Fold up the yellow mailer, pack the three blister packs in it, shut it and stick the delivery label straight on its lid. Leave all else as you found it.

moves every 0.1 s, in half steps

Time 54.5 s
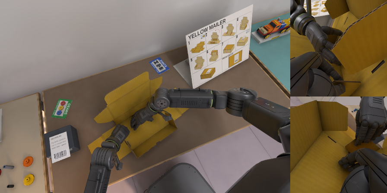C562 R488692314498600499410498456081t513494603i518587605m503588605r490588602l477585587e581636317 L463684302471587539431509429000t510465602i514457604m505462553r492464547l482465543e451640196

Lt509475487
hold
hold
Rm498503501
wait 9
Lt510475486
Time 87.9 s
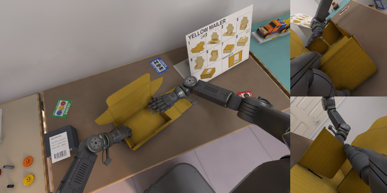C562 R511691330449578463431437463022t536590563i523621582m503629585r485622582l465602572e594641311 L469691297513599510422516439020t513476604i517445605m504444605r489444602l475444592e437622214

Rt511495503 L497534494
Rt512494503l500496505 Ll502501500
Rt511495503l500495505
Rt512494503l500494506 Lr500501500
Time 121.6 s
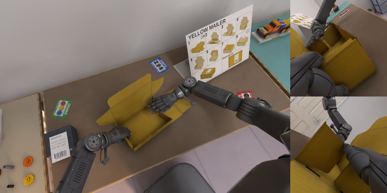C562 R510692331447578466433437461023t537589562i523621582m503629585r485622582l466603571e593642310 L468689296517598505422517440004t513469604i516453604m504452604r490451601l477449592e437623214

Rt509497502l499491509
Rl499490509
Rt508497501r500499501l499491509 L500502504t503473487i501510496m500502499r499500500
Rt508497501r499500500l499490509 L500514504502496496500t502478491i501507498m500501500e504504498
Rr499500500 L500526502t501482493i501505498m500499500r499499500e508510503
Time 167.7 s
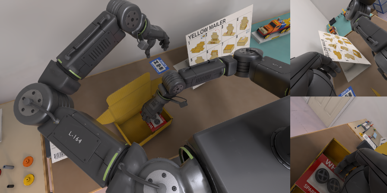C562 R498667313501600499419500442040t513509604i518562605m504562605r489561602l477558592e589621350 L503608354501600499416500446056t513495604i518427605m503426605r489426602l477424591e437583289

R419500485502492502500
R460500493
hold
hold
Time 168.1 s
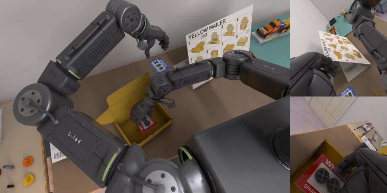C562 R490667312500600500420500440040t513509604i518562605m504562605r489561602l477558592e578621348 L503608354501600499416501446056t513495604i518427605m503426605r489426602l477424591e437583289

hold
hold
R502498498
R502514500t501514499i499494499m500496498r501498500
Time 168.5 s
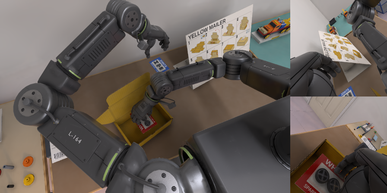C562 R490667312500600500420500440040t513509604i518562605m504562605r489561602l477558592e578621348 L503608354501600499416501446056t513495604i518427605m503426605r489426602l477424591e437583289

R504540502
R504566502
R502578502
R502580500e496528479
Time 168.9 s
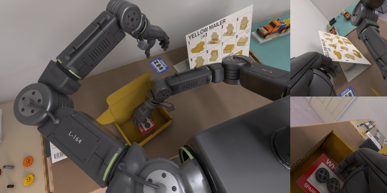C562 R490678313500600500420500440040t514509605i517562605m503562605r490561602l477558592e579625345 L503608354501600499416500446056t513495604i518427605m503426605r489426602l477424591e437583289

R502580498
R502568498
R502550498
R502528498t499507500i500497500m500498500r500499500
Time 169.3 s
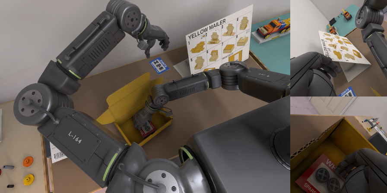C562 R490690313500600500420500440040t514509605i517562605m503562605r490561602l477558592e578630342 L503608354501600499416501446056t513495604i518427605m503426605r489426602l477424591e437583289

Rt499500500i500499500m500499500r500499500
Rt500499500i500501500m500501500r500501500l500501500
Rt500499500i500502500m500502500r500502500l500502500
Rt500499500i500503500m500503500r500503500l500503500
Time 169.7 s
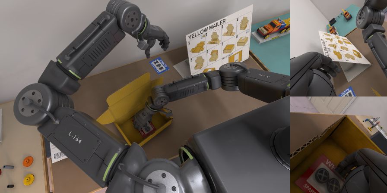C562 R490691313500600500420500440044t514507605i517564605m503563605r490562603l477559592e578630341 L503608354501600499416501446056t513495604i518427605m503426605r489426602l477424591e437583289

Rt500498500i500503500m500503500r500503500l500504500
Rt500496500i500508500m500508500r500510500l500510500
Rt499498500l501511500
Rt499501500
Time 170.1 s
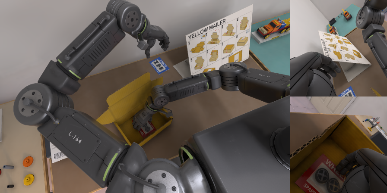C562 R490691313500600500420500440054t513504605i517571605m503571605r490571603l477570592e578630341 L503608354501600499416501446056t513495604i518427605m503426605r489426602l477424591e437583289

hold
Rl500502500
hold
Rl499502500
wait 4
R504498500
hold
hold
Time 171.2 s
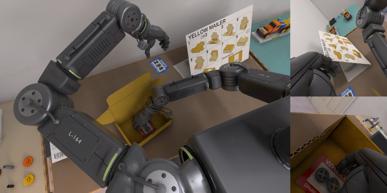C562 R490691313500600500420500440053t513506605i517572605m503572605r490573603l477574592e578630341 L503608354501600499416501446056t513495604i518427605m503426605r489426602l477424591e437583289

R504498498
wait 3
Rt500496500i501506499m500503500
Rt500483498i501519495m500514498r500507499l500503499
Rt500471492i500530490m500526494r500516497l499510496
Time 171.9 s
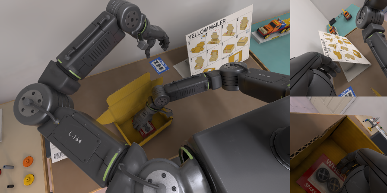C562 R490690313500600500420500440062t513502605i518578604m503575605r490574602l477575592e578630341 L503608354501600499416501446056t513495604i518427605m503426605r489426602l477424591e437583289

Rt500470488i500530487m500533488r500527492l498523487
Rt500477486i500520489r500527489l498525483
Ri500510493m500513493r500520491l498521482
Rt500495495i500504496m500507495r500511494
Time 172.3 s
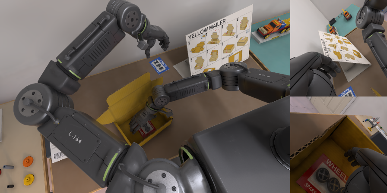C562 R490690313500600500420500440081t513471591i518608591m503607594r490604593l474600576e578630341 L503608354501600499416501446056t513495604i518427605m503426605r489426602l477424591e437583289

Rt500498497r500507495
R502490498t500499499i500501499
R502452500
R508410503t500502503i500498503m500497503r500497503l501497503
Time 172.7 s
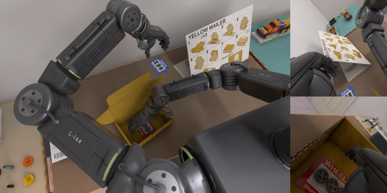C562 R490688313500600500420500440081t513469589i518610589m503611591r490610588l474605570e579629342 L503608354501600499416501446056t513495604i518427605m503426605r489426602l477424591e437583289

R525388513502510498500t500508507i500492507m500491507r500495504l502496505
R544394523504524498500t500507506i500499501m500499500r500495504
R568422538506536499500t500505503i500497501m500499500r500495504l502496504
R587450550506542499500t500500499i500495504m500496503r500496503l501498502
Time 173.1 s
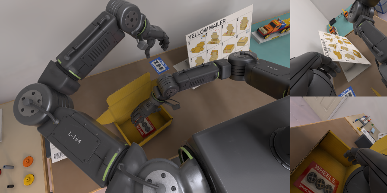C562 R496670317500600503414501450081t513475595i518606593m503607593r490605592l476601575e587623349 L503608354501600499416501446056t513495604i518427605m503426605r489426602l477424591e437583289

R598474558506544499500t500500499i500495504m500496504r500496503l501497503
R602488560506546497500t500500501i500496504m500496504e614488509
R604496560508546497500t500502501i500498501m500497502e613488501
R604498560508546497500t500502502l500499501
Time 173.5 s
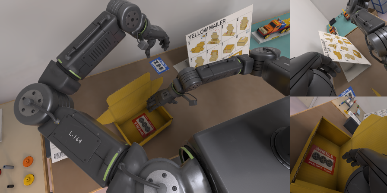C562 R513667328502600506403504475081t513476595i518601597m503603598r490601595l476598578e606621351 L503608354501600499416501446056t513495604i518427605m503426605r489426602l477424591e437583289

R603498562508546497500t500502501i500499500
R599498566508546497500
R588500575508546497500t500499500i500499501
R570504589508544497500t500502501i500497502m500498501
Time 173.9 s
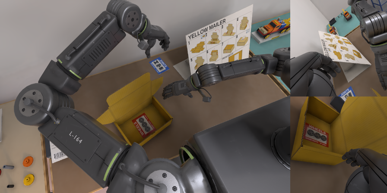C562 R531666340505599510400505504081t513478596i518600597m503601598r490601595l476598578e625618348 L504608354501600499416501446056t513495604i518427605m503426605r489426602l477424591e437583289

R539508601508544497500t499500500i500499500m500499500
R507510610508546497500t500501500i500501499
R479512612508546499500i500502499m500501500
R461514612510546499500e440512517
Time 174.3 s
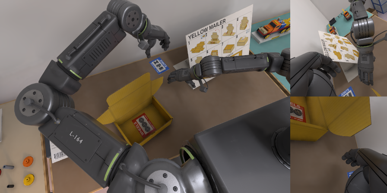C562 R535668359510599512405506531081t513478597i518600597m503600599r490601595l476598578e627618347 L504608355501600499416500446056t513495604i518427605m503426605r489426602l477424591e437583289

R451514609510546499500
R447514609510546497500
R445516606510546499500
R441516606510544499500
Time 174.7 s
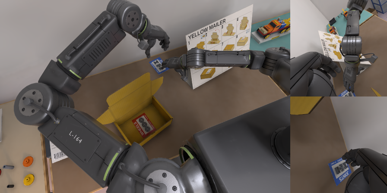C562 R526671379515598513418505557081t513479597i518600598m503601599r490601595l476598578e614621350 L503608354501600499416500446056t513495604i518427605m503426605r489426602l477424591e437583289

R440518604510544499500
R440518604510544499500e380500506
R440520604510546499500
R442516598510542499500
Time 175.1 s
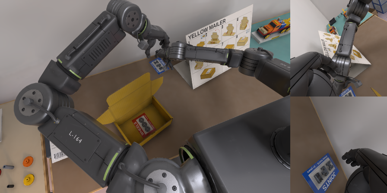C562 R516675398520597513437502578081t513479597i518600598m503601599r490601595l476598578e594621351 L503608354501600499416500446056t513495604i518427605m503426605r489426602l477424591e437583289

R458510566508530499500
R478504530
hold
hold
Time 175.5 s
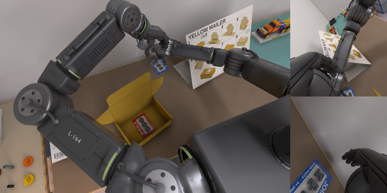C562 R511676407522597513448500585081t513479597i518600598m503601599r490601595l476598578e582620350 L503608354501600499416501446056t513495604i518427605m503426605r489426602l477424591e437583289

hold
R500518498t500501502i500497502m500497502r500497502l500497502
R498538498t500502502i500498501m500499500
R498552498t500506503i500496502m500497501
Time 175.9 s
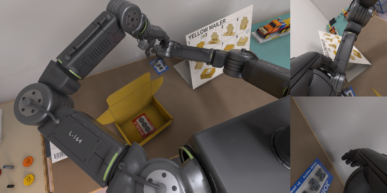C562 R511679407522597514448500585081t513479598i518599599m503599600r490599597l476595580e581621349 L503608354501600499416500446056t513495604i518427605m503426605r489426602l477424591e437583289

R500556498t500502501i500499501m500499500
R502556498t500503501i500497502m500498501
R502552498t500498499i501500500m500499501
R502534498t500501500i500498501
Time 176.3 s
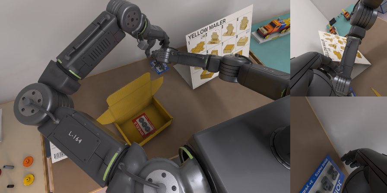C562 R510689407522597513448500585081t513483599i518596600m503598600r490598597l476595580e576624345 L503608354501600499416500446056t513495604i518427605m503426605r489426602l477424591e437583289

Rt500499499i500501499l500499501
R502502498
Rt500501501i500497502m500498502r500498502l500496503
Rt500503502i500496503m500495503r500495503l500495504
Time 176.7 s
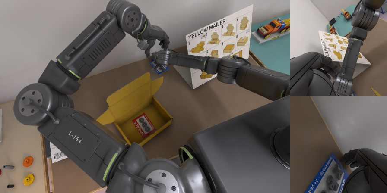C562 R510692407522597514447500585081t513482599i518596600m503597601r490598598l476593581e575625344 L503608354501600499416500446056t513495604i518427605m503426605r489426602l477424591e437583289

Ri500495503m500495503l500495504
Rt500504502i500493503m500494503r500494503l500495504
Ri500493503m500495502r500495502
Ri500495502m500495501r500495502l500497502
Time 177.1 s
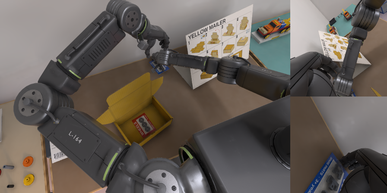C562 R510692407522597514448500585081t513486601i518589604m503591605r490591601l476588586e575625344 L503608354501600499416501446056t513495604i518427605m503426605r489426602l477424591e437583289

Rt500503502m500495500r499495501l500497502
Rt500503502i500501499m500495500r499494500l500497502
Rt500499499m500495500l500496502
Rm500494500r500495500l500496502
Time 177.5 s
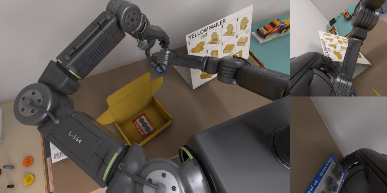C562 R510691407522597514448500585081t512486602i518588605m503585605r489584602l476584588e575624344 L503608354501600499416501446056t513495604i518427605m503426605r489426602l477424591e437583289

Rt500505502i500498501m500499501r500496500
Rt500511504i500497501
Rt500517505i500495501m500499500
Rm500497500
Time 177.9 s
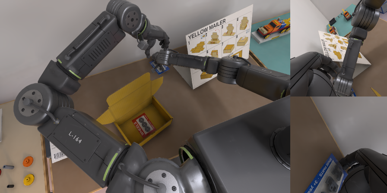C562 R510691407522597514448500585081t512487602i518586605m503585606r489581602l476581589e575625344 L503608354501600499416501446056t513495604i518427605m503426605r489426602l477424591e437583289

Rm500496500
Ri500495501
Ri500495502
hold
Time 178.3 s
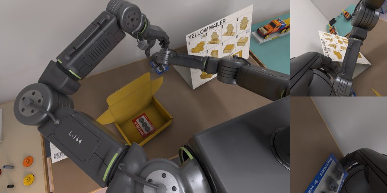C562 R510691407522597513448500585081t512488603i518586605m503585605r489581602l476581589e575624344 L503608354501600499416501446056t513495604i518427605m503426605r489426602l477424591e437583289

hold
R508458487500494500500
R515418472500486500500e572484535
R528392451500476500500
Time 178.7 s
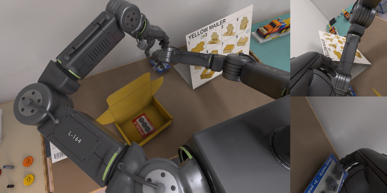C562 R511683404522597515444500583081t512489603i518587605m503585605r489581602l476581589e581624347 L503608355501600499416501446056t513495604i518427605m503426605r489426602l477424591e437583289

R538394430500468500500
R546402415500462500500
R549410409500460500500
R549414407498460500500e599468514
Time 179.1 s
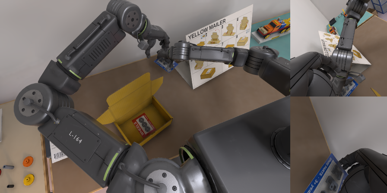C562 R519666390517596520427499568081t512489603i518587605m503585605r489581602l476581589e601620352 L503608354501600499416501446056t513495604i518427605m503426605r489426602l477424591e437583289

R549416407498460500500
R549416407498458500500
R551416405498458498500
R551414405498458498500
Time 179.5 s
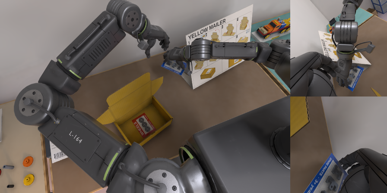C562 R527651374512596524412499548081t513489603i518587605m503585605r489581602l476581589e617614353 L503608354501600499416501446056t513495604i518427605m503426605r489426602l477424591e437583289

R551414405498460498500t500512503i500493502m500495500
R549416407498460500500e562438501
R547418405498460500500e558430501
R536428399498458498500e540438503
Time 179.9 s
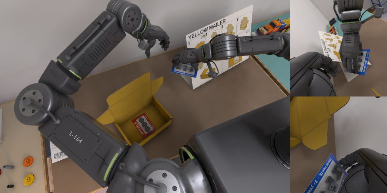C562 R536637358506596526403499525081t512489603i518586605m503585605r489581602l476581589e628604353 L504608354501600499416500446056t513495604i518427605m503426605r489426602l477424591e437583289

R517444391498458498500e515450508
R482482395498458498500e476472517
R449520405498460500500e441504521
R425550419498460500500e417530521
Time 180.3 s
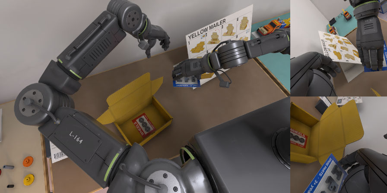C562 R531635341500596527400500500081t512489603i518586605m503585605r489581602l476581589e626599355 L504608354501600499416500446056t513495604i518427605m503426605r489426602l477424591e437583289

R416562430498460500500
R413568436498460500500
R413568436500458500500
R413570436500458502500e408554491
